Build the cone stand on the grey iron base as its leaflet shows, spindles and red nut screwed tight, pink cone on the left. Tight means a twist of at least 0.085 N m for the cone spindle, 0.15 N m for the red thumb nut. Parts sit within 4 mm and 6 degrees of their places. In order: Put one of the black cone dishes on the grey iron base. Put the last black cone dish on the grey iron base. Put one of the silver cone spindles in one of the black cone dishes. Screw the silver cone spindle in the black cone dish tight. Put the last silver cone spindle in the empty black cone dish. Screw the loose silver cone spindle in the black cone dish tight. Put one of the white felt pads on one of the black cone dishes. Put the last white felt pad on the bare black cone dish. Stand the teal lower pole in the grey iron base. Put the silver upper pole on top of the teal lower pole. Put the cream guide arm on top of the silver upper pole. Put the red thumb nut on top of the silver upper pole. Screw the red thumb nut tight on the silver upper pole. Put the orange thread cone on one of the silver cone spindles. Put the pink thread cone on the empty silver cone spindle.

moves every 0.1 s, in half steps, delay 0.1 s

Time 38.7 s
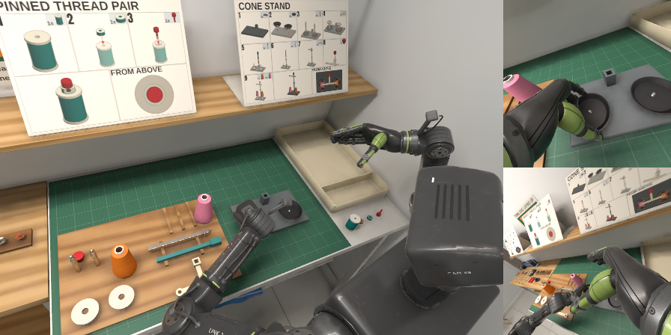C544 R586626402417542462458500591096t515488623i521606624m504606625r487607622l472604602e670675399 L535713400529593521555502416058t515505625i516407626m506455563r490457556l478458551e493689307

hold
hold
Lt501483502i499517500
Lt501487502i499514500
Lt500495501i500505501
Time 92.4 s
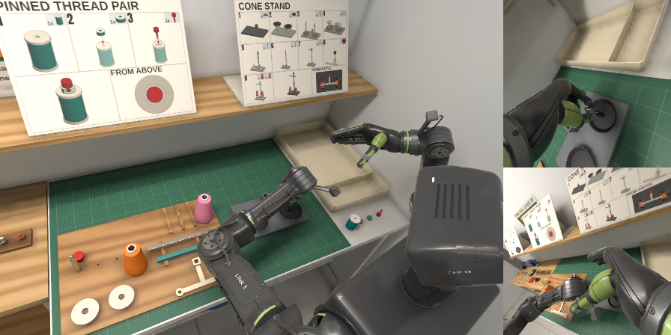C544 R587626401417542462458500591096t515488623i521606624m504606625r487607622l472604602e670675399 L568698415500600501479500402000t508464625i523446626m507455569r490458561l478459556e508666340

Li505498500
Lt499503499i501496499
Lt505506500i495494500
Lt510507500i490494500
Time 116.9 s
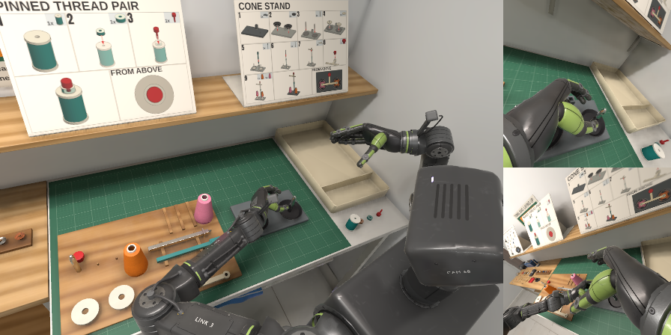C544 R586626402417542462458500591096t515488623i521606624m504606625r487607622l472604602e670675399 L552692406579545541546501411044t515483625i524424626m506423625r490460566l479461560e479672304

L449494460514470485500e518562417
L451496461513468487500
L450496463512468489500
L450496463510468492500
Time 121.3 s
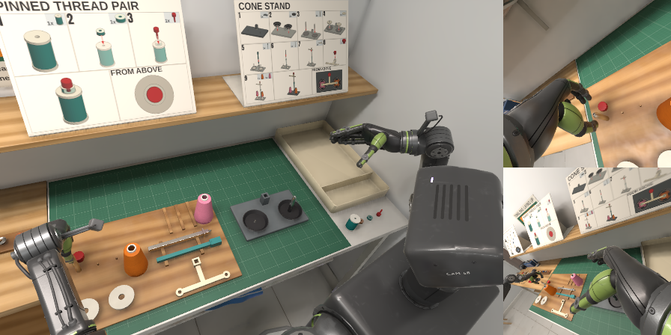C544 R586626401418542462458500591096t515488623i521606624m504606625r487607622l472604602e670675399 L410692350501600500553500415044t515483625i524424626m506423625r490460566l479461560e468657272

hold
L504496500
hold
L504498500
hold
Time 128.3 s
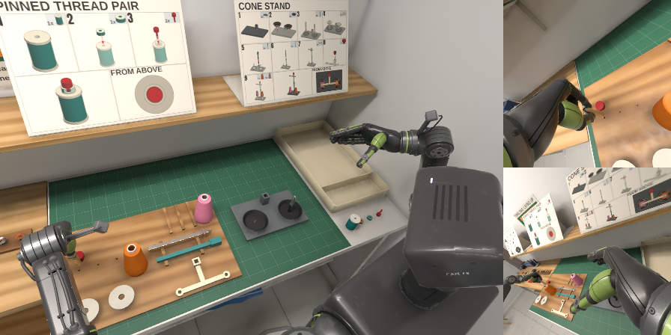C544 R586626401418542462458500591096t515488623i521606624m504606625r487607622l472604602e670675399 L413692350500600500552500415002t515466624i516443626m507456564r490459557l478459552e468657269

L573468545500514500500
L584474547500516500500m500500499r500499499l500499499
L588480547500518500500
L589486546500516500500
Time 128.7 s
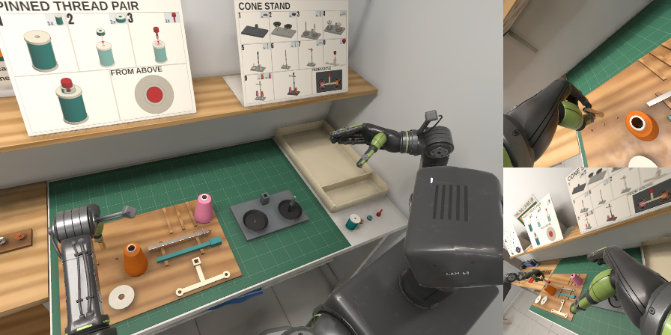C544 R586626401418542462458500591096t515488623i521606624m504606625r487607622l472604602e670675399 L429686360500600500542500409002t515466624i516443626m507455563r490458556l478458551e468657271

L591488544500516500500
L593490541500516500500e500502522
L593492541501516498500
L594494539501516498500
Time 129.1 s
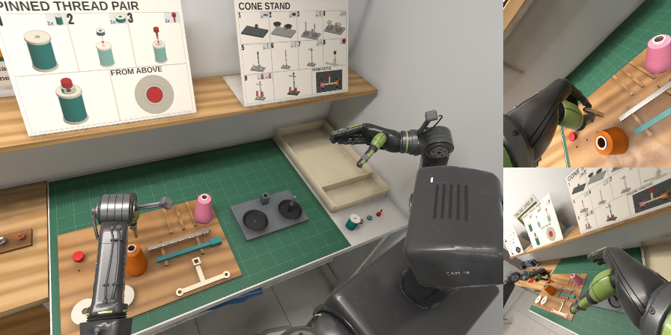C544 R586626401418542462458500591096t515488623i521606624m504606625r487607622l472604602e670675399 L449684370499600500531501405002t515466624i516443626m507455563r490458556l478458551e468658275

L593496536500514500500
L594496535500514500500
L595496533500514500500
L595498533500514500500
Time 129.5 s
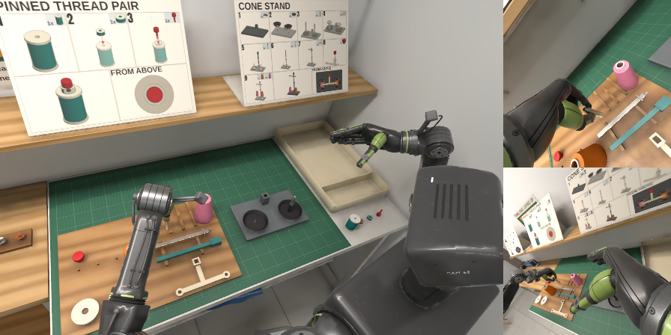C544 R586626401418542462458500591096t515488623i521606624m504606625r487607622l472604602e670675399 L470683379499600500520501402002t515466624i516443626m507455563r490458556l478458551e469661283

L595498533500512500500
L596498531500512500500
L596498528500512500500
L595500526500510500500e517506554
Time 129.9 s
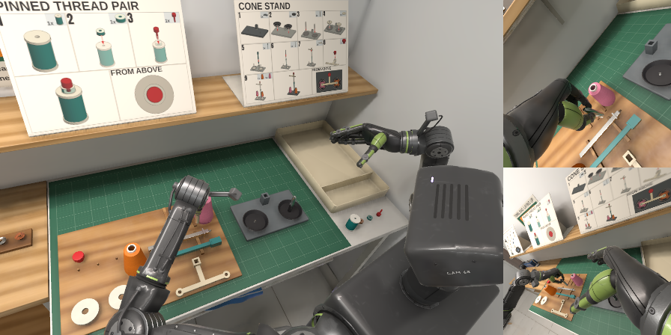C544 R586626402417542462458500591096t515488623i521606624m504606625r487607622l472604602e670675399 L491684386499600500511500401002t515466624i516443626m507455563r490458556l478458551e472664293

L597500527501510498500e521506556
L597500527500510500500e525504561
L597504527500510500500
L595506526502510501500
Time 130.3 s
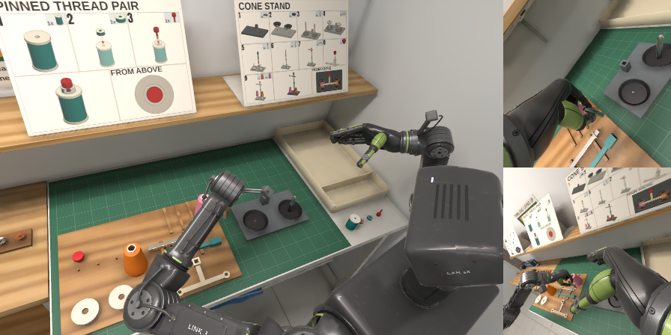C544 R586626402417542462458500591096t515488623i521606624m504606625r487607622l472604602e670675399 L513684393499600500503500400002t515466624i516443626m507455563r490458556l478458551e477665306

L592510526502510501500
L581514522501510498500
L561520516501508498500
L541524510500506500500
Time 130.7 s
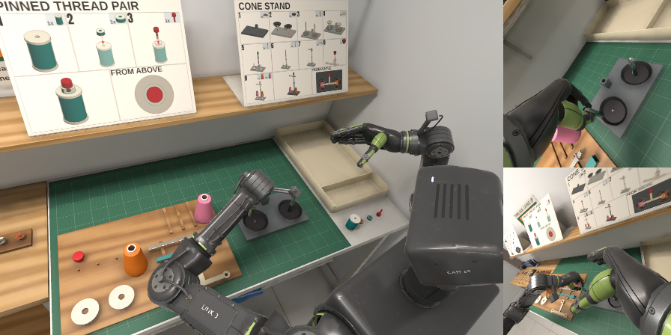C544 R587626402417542462458500591096t515488623i521606624m504606625r487607622l472604602e670675399 L532688398499600500495500400002t515466624i516443626m507455563r490458556l478458551e485667319

L523524505502504501500
L510518499
L502508497500502500500
hold
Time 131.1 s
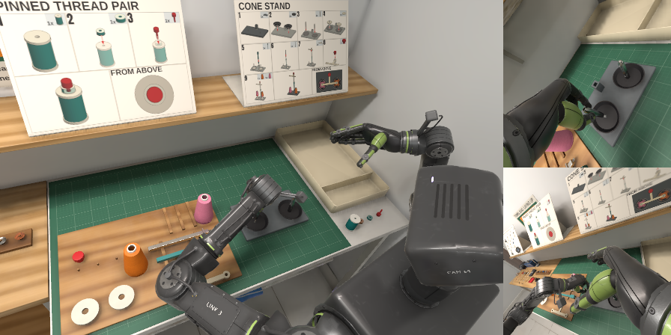C544 R586626402417542462458500591096t515488623i521606624m504606625r487607622l472604602e670675399 L537693400499600501493501400002t515466624i516443626m507455563r490458556l478458551e488670321

hold
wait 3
L498498496
hold
hold
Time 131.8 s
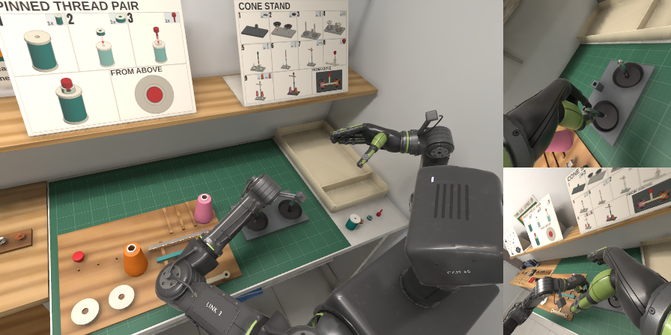C544 R586626402417542462458500591096t515488623i521606624m504606625r487607622l472604602e670675399 L537693400499600500492500400002t515466624i516443626m507455563r490458556l478458551e488670321

hold
L497498498
L497498498501500498500
L498502496
L499508497
L499512497
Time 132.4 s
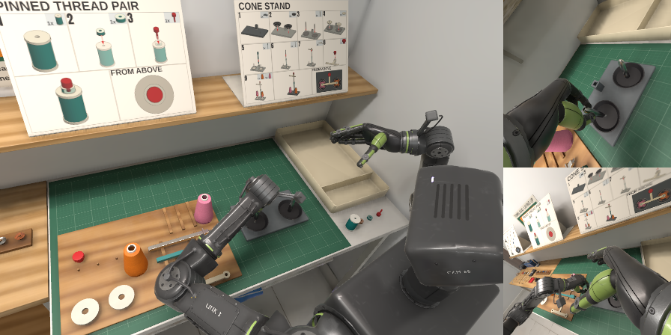C544 R586626402417542462458500591096t515488623i521606624m504606625r487607622l472604602e670675399 L536693400499600501492501400002t515466624i516443626m507455563r490458556l478458551e488671320

L499512497
hold
hold
hold
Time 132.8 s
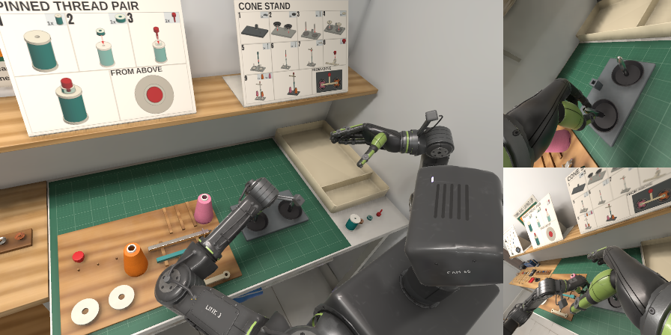C544 R586626402417542462458500591096t515488623i521606624m504606625r487607622l472604602e670675399 L536696400499600501492501400002t515466624i516443626m507455563r490458556l478458551e488672320

L501498498
L502498497502500501500
L502498497
L501500498
L501502498
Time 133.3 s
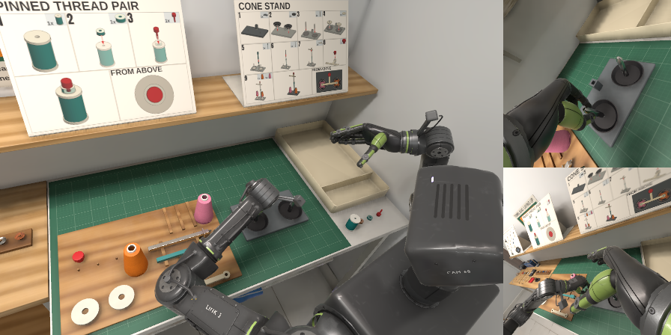C544 R586626402417542462458500591096t515488623i521606624m504606625r487607622l472604602e670675399 L537696400499600501492501400002t515466624i516443626m507455563r490458556l478458551e488672320

L499502497
L499502497
L499502497
L499502497
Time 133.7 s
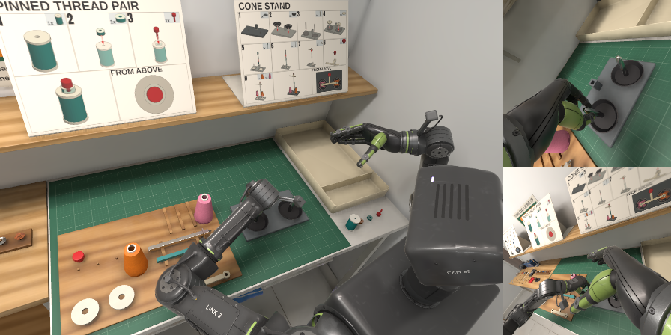C544 R586626402417542462458500591096t515488623i521606624m504606625r487607622l472604602e670675399 L537697400499600501492501400002t515466624i516443626m507455563r490458556l478458551e488673319

L499502497
L499502497
L499502497
L499502497
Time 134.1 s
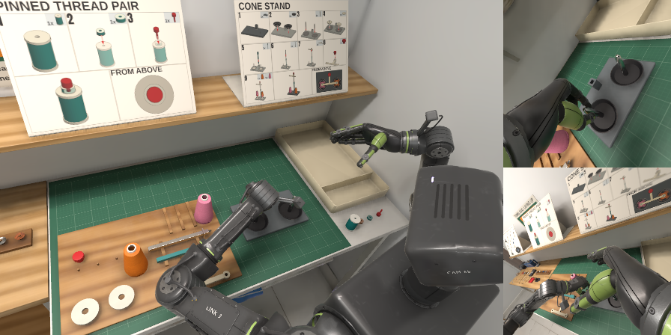C544 R586626402417542462458500591096t515488623i521606624m504606625r487607622l472604602e670675399 L537697400499600501492501400002t515466624i516443626m507455563r490458556l478458551e488673319

L499502497
L499502497
L500496496
hold
hold
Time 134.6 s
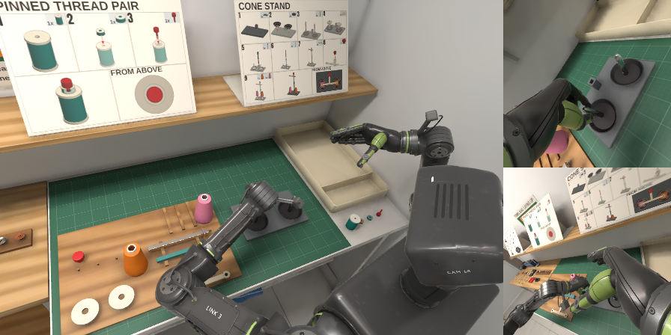C544 R586626402417542462458500591096t515488623i521606624m504606625r487607622l472604602e670675399 L537698400499600501492501400002t515465624i516442626m507455563r490458556l478458551e488673319

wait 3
Lt501493498i501507498m500500501r500500501l500500501
Lt500503500i500497500m500500502r500501502
Lt500505500i500495500m500500503l500501502
Lr500501502
Lt501503500m500500502r500500502l501501502
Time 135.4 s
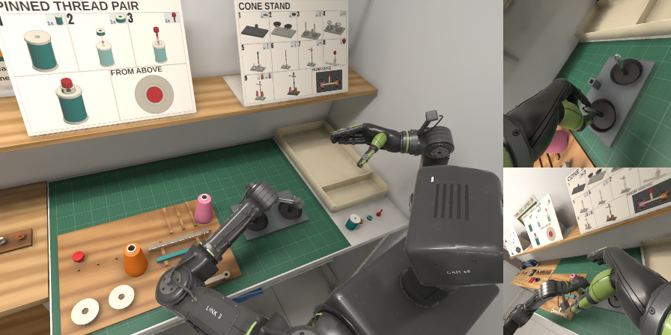C544 R586626402417542462458500591096t515488623i521606624m504606625r487607622l472604602e670675399 L537698400499600501492501400007t515468624i516438626m507455565r490459558l478459552e488673319

Li499499500m500500502r500500502
Lt501499500i499501500r500500502
Lt501495499i500505499m500500502l500500501
Lt500490498i501511498r500500501
Lt501486497i502514497r500500501l500500501
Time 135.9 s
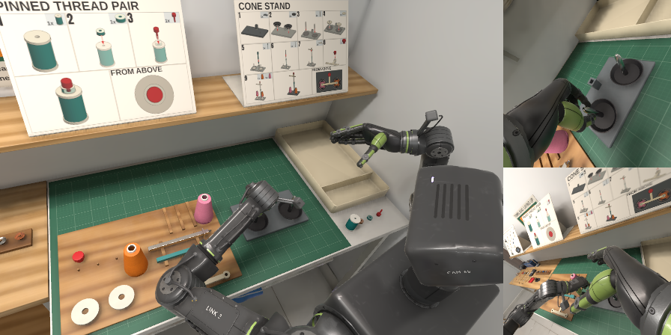C544 R586626402417542462458500591096t515488623i521606624m504606625r487607622l472604602e670675399 L537698400499600501492501400005t516467624i516439626m507455568r490459561l478459554e488673319

Lt498488498i502514497
hold
Lt498489497i503513496
Lt498488496m500500501
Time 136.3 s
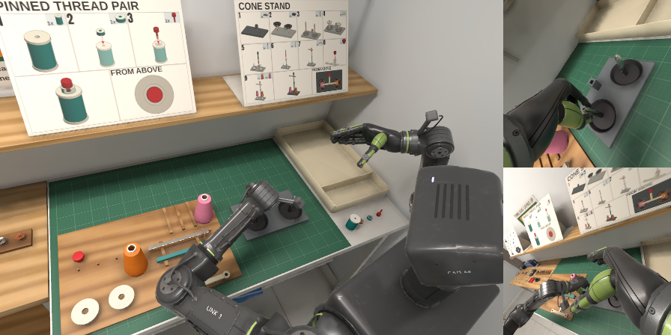C544 R587626402417542462458500591096t515488623i521606624m504606625r487607622l472604602e670675399 L537698400499600502492501400001t515464624i516442626m507455569r490459561l478459555e488673319

Li504513495r500500501
Lt498487496i503513495
Lt499486497i503513496
Li501513496
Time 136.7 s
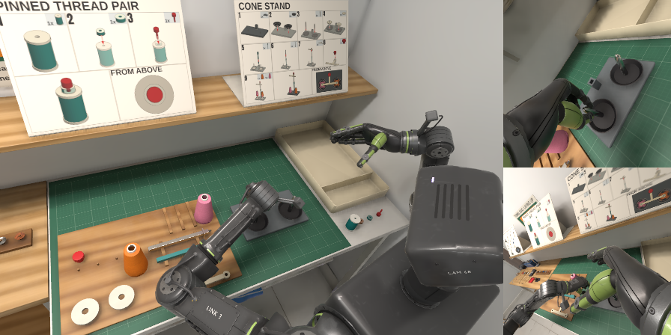C544 R586626402417542462458500591096t515488623i521606624m504606625r487607622l472604602e670675399 L537698400499600501492501400000t512464624i521444626m507455569r490459562l478459555e488673319

Lt501486497l500500501
Lt496498500i502500500
Lt494500499i504498500
Lt494501499i505496500
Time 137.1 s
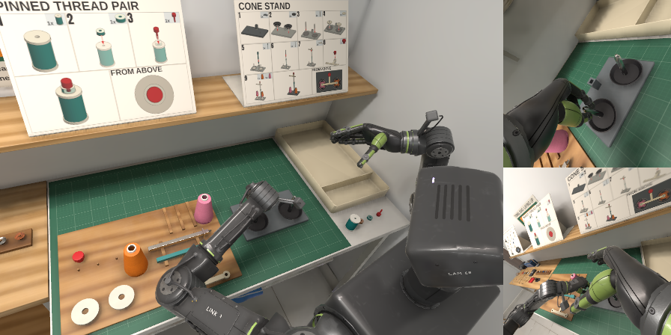C544 R587626401417542462458500591096t515488623i521606624m504606625r487607622l472604602e670675399 L537698399499600501492501400000t507463625i524446626m507455569r490459562l478459556e488673319

Lt498502499i502495500
L499498497500500500500t504505500i496494500
Lt510506500i490494500
Lt512505500i489496500
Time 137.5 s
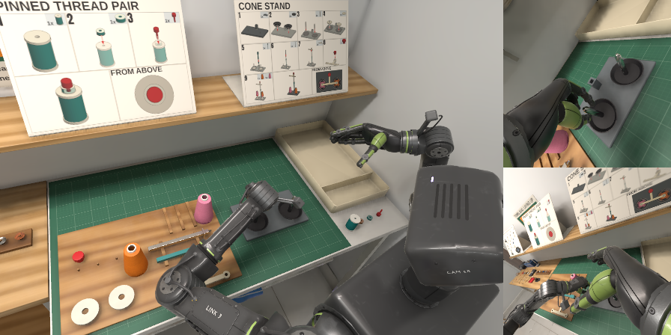C544 R586626402417542462458500591096t515488623i521606624m504606625r487607622l472604602e670675399 L537698400499600501492501400003t506466624i524440626m507455569r490459562l478459556e488673319

Lt508500500i493500500
Lt504493499i498507499
Lt501487498i501513498
Lt501487497i502514497
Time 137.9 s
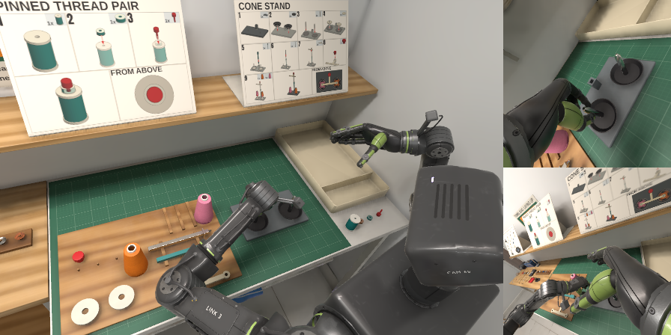C544 R586626402417542462458500591096t515488623i521606624m504606625r487607622l472604602e670675399 L537698400499600501492501400003t516466624i516440626m507455569r490459562l478459556e488673319

Lt498489497i502513496
hold
Lt498488497i503513496
hold
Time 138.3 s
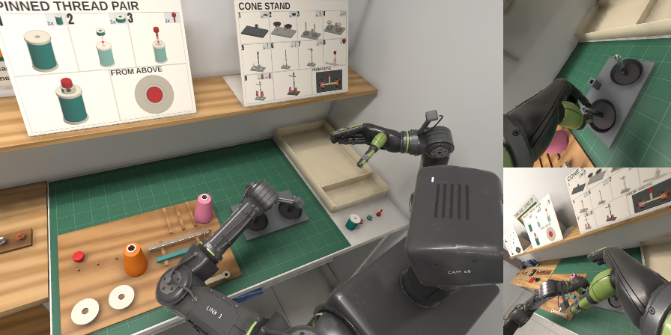C544 R587626402417542462458500591096t515488623i521606624m504606625r487607622l472604602e670675399 L537698400499600501492501400001t515465624i516442626m507455569r490459562l478459556e488673319

Lt498487497i504513496
Lt499486497i503514496
hold
Lt500486497i500513496
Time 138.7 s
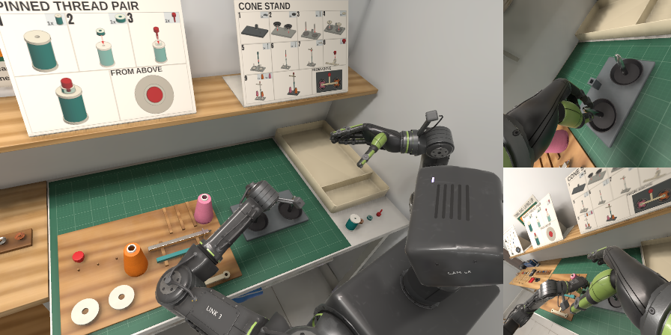C544 R586626401417542462458500591096t515488623i521606624m504606625r487607622l472604602e670675399 L537698400499600501492501400000t511464625i522444626m507455569r490459562l478459556e488673319

hold
Lt495499499i503500499
Lt494501499i505497500
Lt496502499i504496500
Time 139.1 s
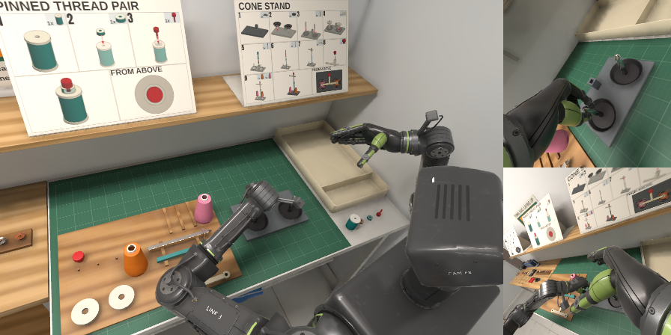C544 R586626402417542462458500591096t515488623i521606624m504606625r487607622l472604602e670675399 L537698399499600501492501400000t506463625i524446626m507455569r490459562l478459556e488673319

Lt502504500i499494501
Lt508506500i493494500
Lt512506500i489495500
Lt510503500i491498500
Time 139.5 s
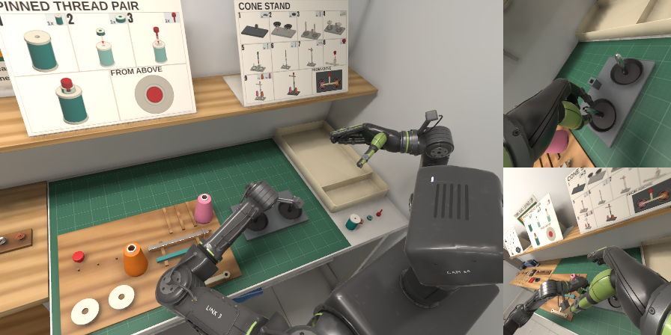C544 R586626402417542462458500591096t515488623i521606624m504606625r487607622l472604602e670675399 L537698400499600501492501400005t509467624i522439626m507455569r490459562l478459556e488673319

Lt506496499i496504499
Lt502489498i500511498
Lt501486497i502514497
Lt498489497i502513496
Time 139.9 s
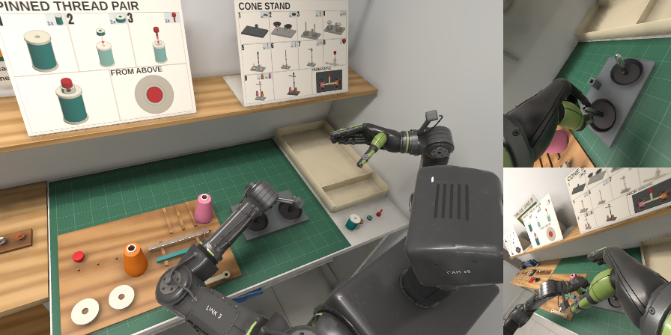C544 R586626402417542462458500591096t515488623i521606624m504606625r487607622l472604602e670675399 L537698400499600501492501400002t516465624i516441626m507455569r490459562l478459556e488673319

Li502513496
Lt497489497
Lt498488497i503513496
Lt498487497
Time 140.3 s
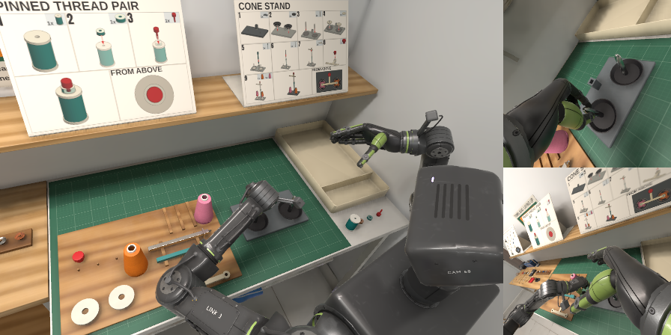C544 R587626402417542462458500591096t515488623i521606624m504606625r487607622l472604602e670675399 L537698400499600501492501400001t514465624i516442626m507455569r490459562l478459556e488673319

Li503514496
Lt499486497i502513496
Li502513496
Lt501486497i500513496
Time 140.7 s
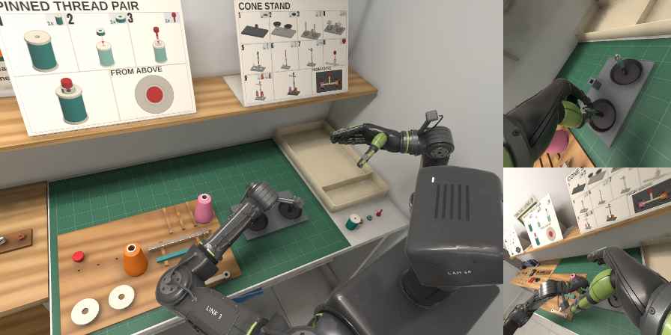C544 R586626402417542462458500591096t515488623i521606624m504606625r487607622l472604602e670675399 L537698400499600501492501400000t510464625i522444626m507455569r490459562l478459556e488673319

Lt496498499i503501499
Lt494501500i504498500
Li504497500
Lt499503499i500495500
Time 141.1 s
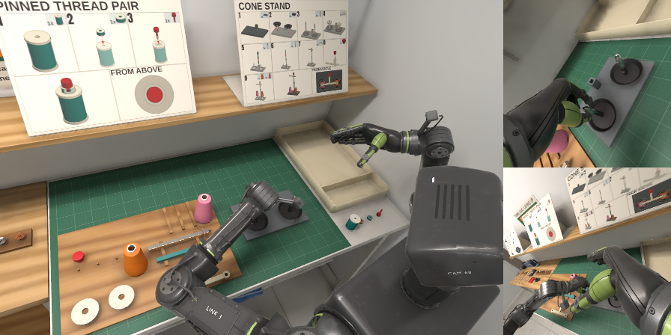C544 R586626402417542462458500591096t515488623i521606624m504606625r487607622l472604602e670675399 L537698400499600501492501400000t504463625i526445626m507455569r490459562l478459556e488673319

Lt506505500i495494500
Lt511506500i491494500
Lt511505500i490496500
Lt507499499i494502499
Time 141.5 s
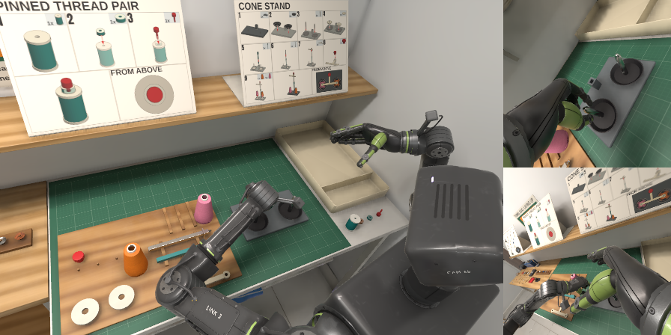C544 R586626402417542462458500591096t515488623i521606624m504606625r487607622l472604602e670675399 L537698400499600501492501400007t511468625i520438626m507455569r490459562l478459556e488673319

Lt503492498i498509498
Lt501486497i501514497
Lt498488497i502514497
Lt498489497
